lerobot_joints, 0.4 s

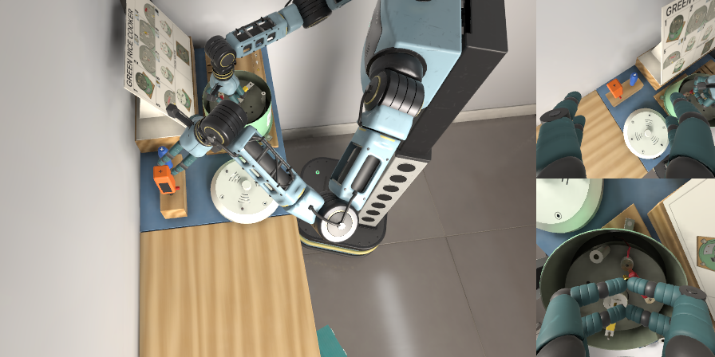R joints 49 -9 -53 55 33 -93 61, 501 43 933, 0 -1 -100, 97 -24 0, 0, tips 19 -6 109, 19 9 110, -19 6 109, -19 -6 109. L joints 16 53 7 118 61 -92 96, 508 349 1167, 55 -16 -82, -28 -96 0, 112, tips 19 66 131, 19 -66 131, -19 -66 131, -19 66 131. Torso joints 837. Base. Camera 237 772 1971, 7 -42 -90, -98 -20 2
{"right_j1.pos": 48.6, "right_j2.pos": -8.8, "right_j3.pos": -53.4, "right_j4.pos": 54.9, "right_j5.pos": 32.6, "right_j6.pos": -93.4, "right_j7.pos": 61.3, "right_grip.pos": 0, "right_thumb_x.pos": 18.6, "right_thumb_y.pos": -5.7, "right_thumb_z.pos": 108.8, "right_index_x.pos": 18.6, "right_index_y.pos": 9.2, "right_index_z.pos": 110.3, "right_middle_x.pos": -18.6, "right_middle_y.pos": 5.9, "right_middle_z.pos": 108.8, "right_ring_x.pos": -18.6, "right_ring_y.pos": -6.4, "right_ring_z.pos": 108.7, "left_j1.pos": 16.3, "left_j2.pos": 53.2, "left_j3.pos": 6.6, "left_j4.pos": 118.1, "left_j5.pos": 61.3, "left_j6.pos": -91.7, "left_j7.pos": 95.9, "left_grip.pos": 100, "left_thumb_x.pos": 18.5, "left_thumb_y.pos": 66.1, "left_thumb_z.pos": 131.1, "left_index_x.pos": 18.6, "left_index_y.pos": -66.1, "left_index_z.pos": 131.1, "left_middle_x.pos": -18.6, "left_middle_y.pos": -66.0, "left_middle_z.pos": 131.1, "left_ring_x.pos": -18.6, "left_ring_y.pos": 66.1, "left_ring_z.pos": 131.1, "t1.pos": 837.2, "forward.pos": 0.0, "left.pos": 0.0, "turn_left.pos": 0.0}

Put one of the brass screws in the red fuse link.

{"right_j1.pos": 47.5, "right_j2.pos": -9.3, "right_j3.pos": -55.9, "right_j4.pos": 55.7, "right_j5.pos": 28.8, "right_j6.pos": -90.2, "right_j7.pos": 64.2, "right_grip.pos": 0, "right_thumb_x.pos": 18.6, "right_thumb_y.pos": -3.0, "right_thumb_z.pos": 106.8, "right_index_x.pos": 18.6, "right_index_y.pos": 4.1, "right_index_z.pos": 106.3, "right_middle_x.pos": -18.6, "right_middle_y.pos": 2.6, "right_middle_z.pos": 106.6, "right_ring_x.pos": -18.6, "right_ring_y.pos": -3.8, "right_ring_z.pos": 106.8, "left_j1.pos": 16.3, "left_j2.pos": 53.2, "left_j3.pos": 6.5, "left_j4.pos": 118.1, "left_j5.pos": 61.3, "left_j6.pos": -91.7, "left_j7.pos": 95.9, "left_grip.pos": 100, "left_thumb_x.pos": 18.5, "left_thumb_y.pos": 66.1, "left_thumb_z.pos": 131.0, "left_index_x.pos": 18.6, "left_index_y.pos": -66.2, "left_index_z.pos": 131.0, "left_middle_x.pos": -18.6, "left_middle_y.pos": -66.2, "left_middle_z.pos": 131.0, "left_ring_x.pos": -18.6, "left_ring_y.pos": 66.2, "left_ring_z.pos": 131.0, "t1.pos": 837.1, "forward.pos": -0.1, "left.pos": 0.1, "turn_left.pos": 0.0}
